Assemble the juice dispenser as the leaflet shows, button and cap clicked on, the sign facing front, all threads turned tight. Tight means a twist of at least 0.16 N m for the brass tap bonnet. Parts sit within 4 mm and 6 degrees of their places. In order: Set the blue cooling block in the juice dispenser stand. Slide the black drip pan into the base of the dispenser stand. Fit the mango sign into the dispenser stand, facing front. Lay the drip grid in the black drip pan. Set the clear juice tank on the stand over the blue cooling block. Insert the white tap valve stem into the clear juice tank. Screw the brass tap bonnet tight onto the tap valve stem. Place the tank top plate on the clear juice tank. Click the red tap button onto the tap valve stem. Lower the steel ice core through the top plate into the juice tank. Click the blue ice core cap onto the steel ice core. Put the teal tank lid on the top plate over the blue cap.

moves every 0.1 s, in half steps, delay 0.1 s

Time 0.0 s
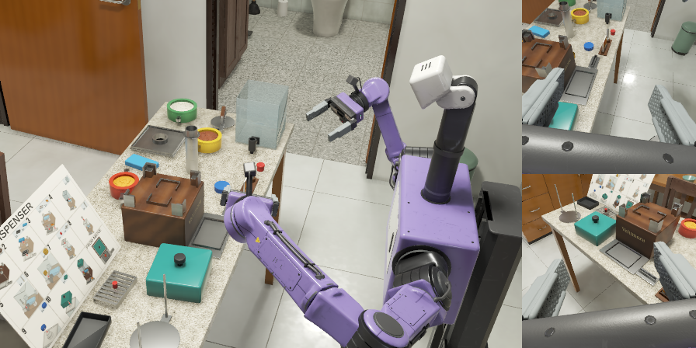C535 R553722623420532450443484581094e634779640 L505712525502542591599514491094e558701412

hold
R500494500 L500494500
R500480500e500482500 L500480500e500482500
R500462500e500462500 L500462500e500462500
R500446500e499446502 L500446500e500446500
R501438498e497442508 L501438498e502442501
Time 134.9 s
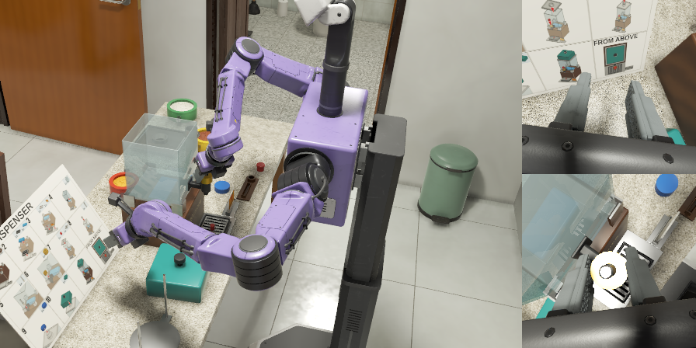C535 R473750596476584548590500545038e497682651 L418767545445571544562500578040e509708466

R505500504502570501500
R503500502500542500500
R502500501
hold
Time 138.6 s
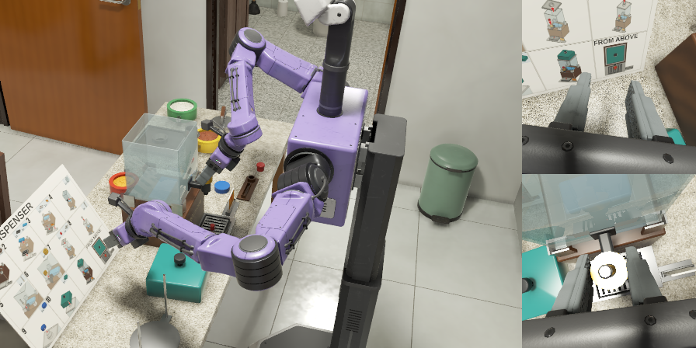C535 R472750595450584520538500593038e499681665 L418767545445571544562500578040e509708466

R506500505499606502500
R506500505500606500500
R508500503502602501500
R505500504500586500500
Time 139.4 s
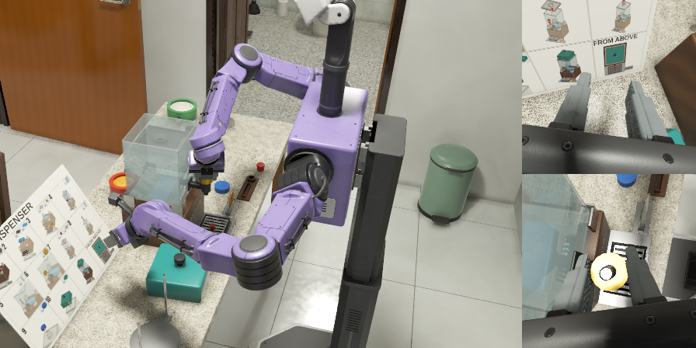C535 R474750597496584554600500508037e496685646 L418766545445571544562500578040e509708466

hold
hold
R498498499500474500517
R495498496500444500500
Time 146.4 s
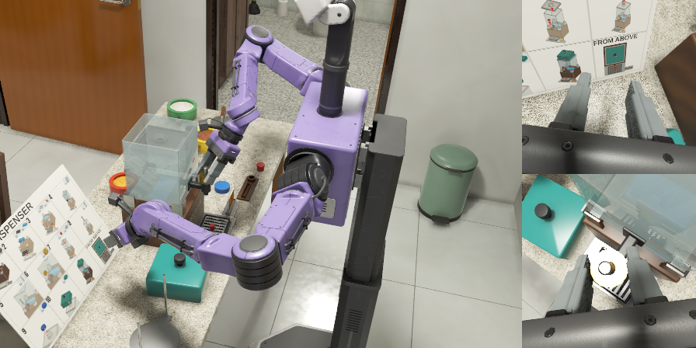C535 R472750593453584473450500586055e506688691 L418767545445571544562500578040e509708466

hold
R503494502
R514476508
R523456519
R530440539500504500500
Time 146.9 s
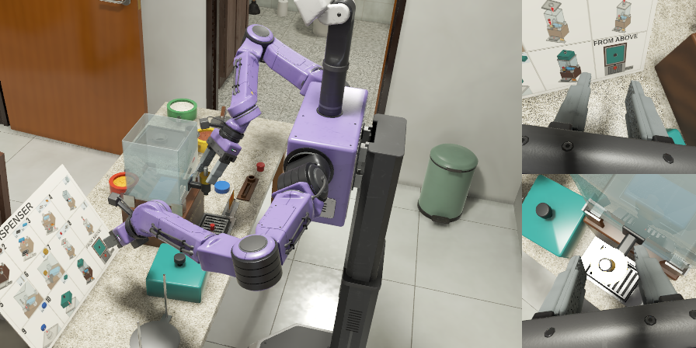C535 R474748594453584472450500586055e506687691 L418767545445571544562499578040e509708466

R528438561501510498500
R511450586502518497500
R492470606502522497500
R471490620501524498500
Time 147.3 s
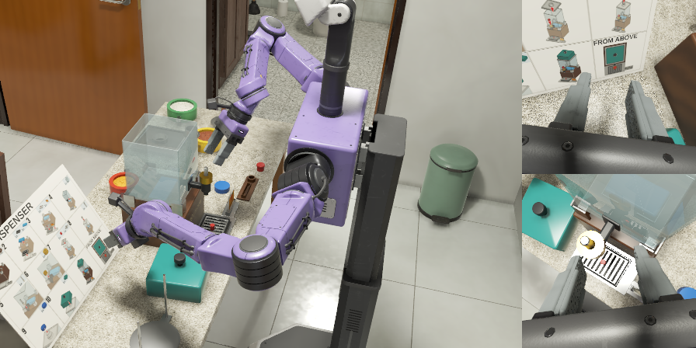C535 R477738605452584476456500590055e515683699 L418766545445571544562500578040e509708466

R460502624501526498526
R453510623500526500500
R451516619499524502500
R447524619500524503500
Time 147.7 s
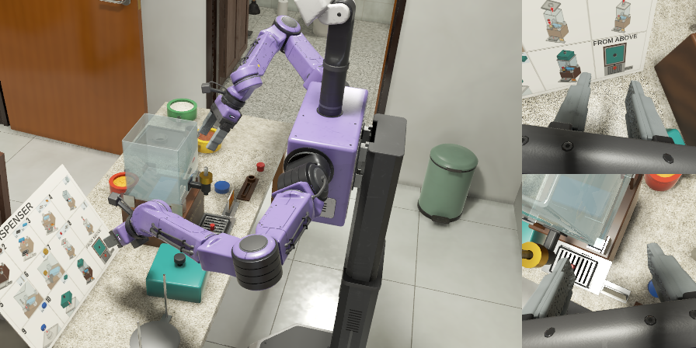C535 R471738627449584483469500595081e528687712 L418767545445571544562500578040e509708466

R445528617501526506500
R444532619501528506500
R442534618499528507500
R442538618499530507500
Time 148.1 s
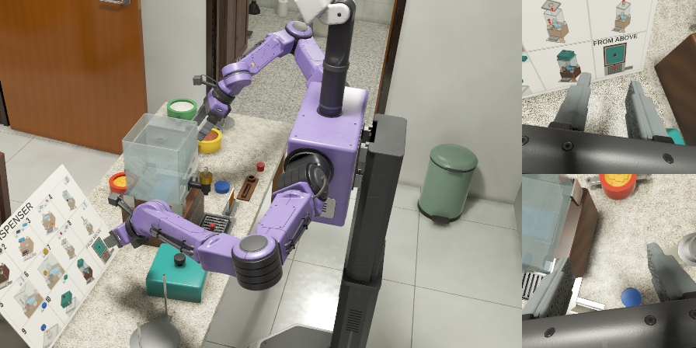C535 R460744650444583492486500599081e541695721 L418767545445571544562500578040e509708466

R443540616501530508500
R443542613501532508500
R443544613501530508500
R443546613501530508500
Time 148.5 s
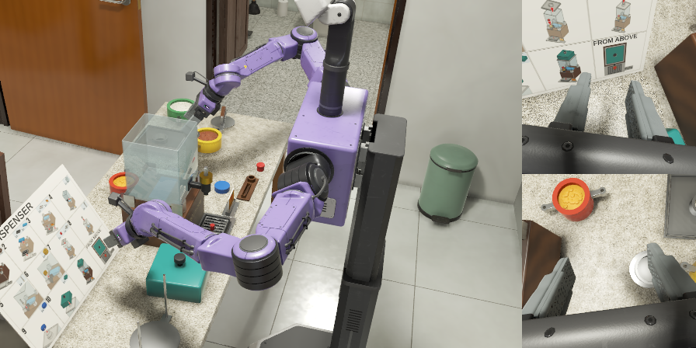C535 R451750667440580501502500600081e545699723 L418766545445571544562500578040e509708466

R444550612503530510500
R446554610503530510500
R448558610503530510500
R452562608504530508500e486528499
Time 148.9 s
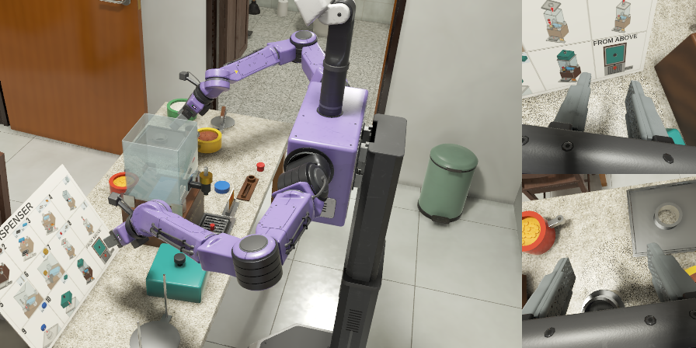C535 R441759687438577513520500598081e546703724 L418766545445571544562500578040e509708466

R458570604504530508500
R463580598504528508500
R465586592504528508500
R465592582504526508500
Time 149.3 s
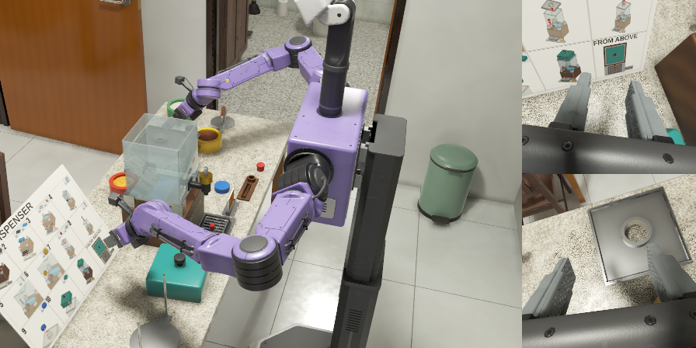C535 R434772705438574525537500593081e543707723 L418767545445571544562500578040e509708466

R464590571504522508500
R466578552502514507500
R470558535502508504500
R479532517
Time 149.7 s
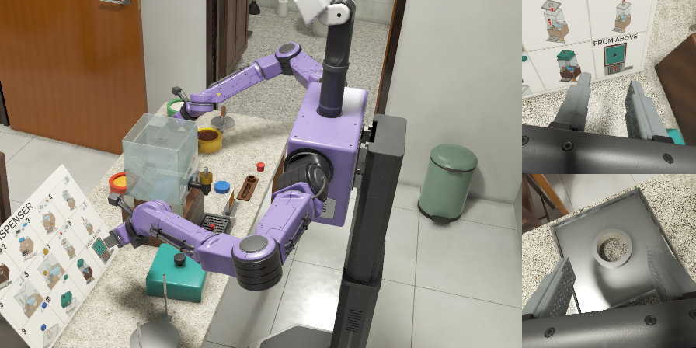C535 R427788718438571534549500587081e535714720 L418767545445571544562500578040e509708466

hold
hold
hold
R501500498
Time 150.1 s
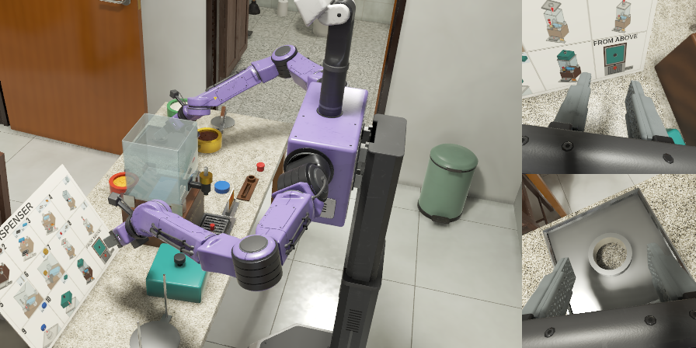C535 R426790719438571535549500587081e533715719 L418767545445571544562500578040e509708466

R499504502
R491514505
R481524511
R472534513500498500500
R470536515
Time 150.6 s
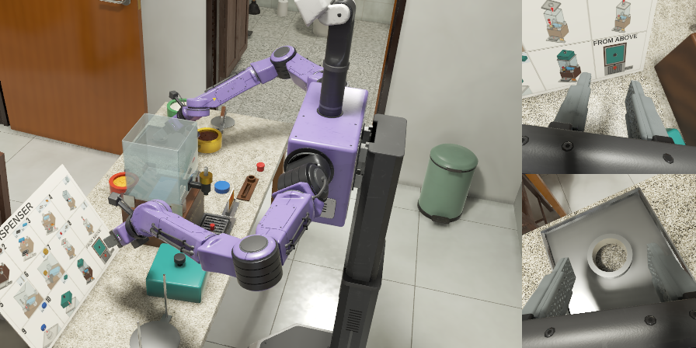C535 R424792720438571535549500587081e531716718 L418766545445571544562500578040e509708466

R474530513
R483520509
R491510505
hold
